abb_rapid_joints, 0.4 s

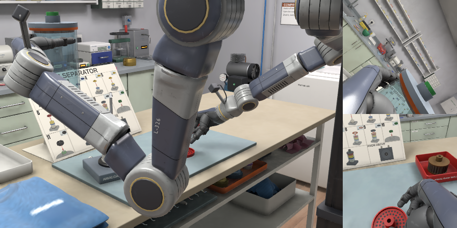R joints 73 66 -125 76 19 -1 106, 536 -303 67, 26 59 -76, 91 -41 0, 24, tips 15 19 124, 16 74 125, 7 43 75, -10 40 66, -22 40 59. L joints 16 19 6 103 73 -58 38, 559 173 426, 34 -93 12, -94 -34 0, 94, tips 15 7 125, 20 -101 125, 4 -102 126, -13 -102 122, -28 -103 103. Torso joints 735. Base. Camera -280 663 515, 65 -70 -28, -73 -68 0
T_ROB_R: MoveAbsJ [73.2,65.6,-124.6,76.4,18.9,-1.3,106.0], vmax, fine, tool0;
T_ROB_R: g_MoveTo 24.3;
T_ROB_R: Set_thumb [15.2,19.2,124.4];
T_ROB_R: Set_index [15.5,73.7,125.4];
T_ROB_R: Set_middle [6.5,43.3,74.5];
T_ROB_R: Set_ring [-9.8,40.5,65.9];
T_ROB_R: Set_little [-21.8,39.6,59.1];
T_ROB_L: MoveAbsJ [16.1,18.5,6.0,103.0,73.4,-58.1,37.8], vmax, fine, tool0;
T_ROB_L: g_MoveTo 93.8;
T_ROB_L: Set_thumb [14.5,7.0,124.5];
T_ROB_L: Set_index [20.3,-101.4,125.5];
T_ROB_L: Set_middle [3.8,-102.3,125.9];
T_ROB_L: Set_ring [-12.9,-101.8,121.5];
T_ROB_L: Set_little [-28.0,-103.2,102.9];
Set_torso [735.3];
Set_base [0.0,0.0,0.0];

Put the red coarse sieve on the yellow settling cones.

T_ROB_R: MoveAbsJ [72.6,63.7,-123.8,75.3,18.3,-1.8,105.4], vmax, fine, tool0;
T_ROB_R: g_MoveTo 16.9;
T_ROB_R: Set_thumb [15.2,23.7,124.4];
T_ROB_R: Set_index [15.5,69.2,125.4];
T_ROB_R: Set_middle [6.6,43.4,73.8];
T_ROB_R: Set_ring [-9.8,40.6,66.0];
T_ROB_R: Set_little [-21.7,39.5,59.1];
T_ROB_L: MoveAbsJ [16.1,18.5,6.0,103.1,73.4,-58.1,37.8], vmax, fine, tool0;
T_ROB_L: g_MoveTo 79.3;
T_ROB_L: Set_thumb [16.4,-30.8,126.5];
T_ROB_L: Set_index [21.2,-84.1,128.5];
T_ROB_L: Set_middle [4.2,-90.0,126.9];
T_ROB_L: Set_ring [-12.5,-95.6,122.6];
T_ROB_L: Set_little [-27.6,-103.8,102.7];
Set_base [0.0,-0.1,0.0];
